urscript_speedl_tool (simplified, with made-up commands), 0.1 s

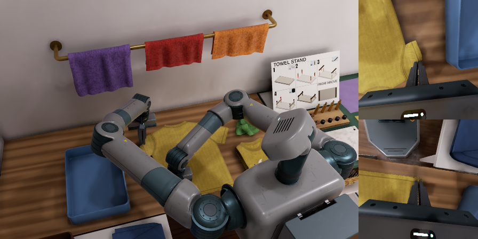R -26 1274 742, -6 100 -2, -96 -7 -26, 4. L -183 1253 1023, -6 100 -2, -96 -6 -26, 4. Base. Camera 2099, 0 73 68, 100 0 0

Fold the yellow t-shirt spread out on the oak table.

right: speedl(in_tool([0.002, -0.021, -0.026, -0.16, 0.02, 0.00]), a=5)
right: rq_move(248)
left: speedl(in_tool([0.000, -0.055, -0.086, -0.20, -0.01, -0.01]), a=5)
left: rq_move(247)
set_base([0.000, 0.000, 0.00])
